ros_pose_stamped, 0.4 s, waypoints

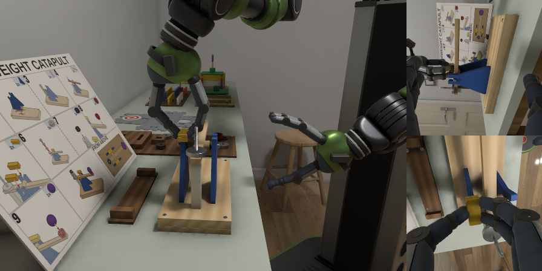R 586 -45 907, -10 8 -99, -76 64 12, 10, tips 0 -14 143, 12 13 146, -12 13 146. L 394 8 838, 76 -64 -4, -3 2 -100, 126, tips 0 75 145, 12 -74 147, -12 -74 147. Base. Camera 868 399 1069, -56 -77 -31, -81 59 0
right_pose: {position: {x: 0.5858, y: -0.0453, z: 0.9070}, orientation: {x: 0.419, y: -0.906, z: -0.056, w: 0.028}}
right_gripper: {position: 0.0095}
right_thumb: {thumb_x: 0.0000, thumb_y: -0.0138, thumb_z: 0.1432}
right_index: {index_x: 0.0115, index_y: 0.0127, index_z: 0.1464}
right_middle: {middle_x: -0.0115, middle_y: 0.0129, middle_z: 0.1462}
left_pose: {position: {x: 0.3939, y: 0.0076, z: 0.8379}, orientation: {x: -0.304, y: 0.653, z: -0.629, w: 0.293}}
left_gripper: {position: 0.1261}
left_thumb: {thumb_x: 0.0000, thumb_y: 0.0751, thumb_z: 0.1455}
left_index: {index_x: 0.0115, index_y: -0.0741, index_z: 0.1465}
left_middle: {middle_x: -0.0115, middle_y: -0.0741, middle_z: 0.1465}
base: {forward: 0.0000, left: 0.0000, turn_left: 0.000}

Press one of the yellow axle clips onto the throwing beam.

right_pose: {position: {x: 0.5834, y: -0.0466, z: 0.8946}, orientation: {x: 0.420, y: -0.906, z: -0.056, w: 0.027}}
right_gripper: {position: 0.0000}
right_thumb: {thumb_x: 0.0000, thumb_y: 0.0236, thumb_z: 0.1188}
right_index: {index_x: 0.0115, index_y: -0.0243, index_z: 0.1214}
right_middle: {middle_x: -0.0115, middle_y: -0.0241, middle_z: 0.1212}
left_pose: {position: {x: 0.3942, y: 0.0072, z: 0.8378}, orientation: {x: -0.305, y: 0.653, z: -0.629, w: 0.292}}
base: {forward: -0.0001, left: -0.0001, turn_left: 0.000}
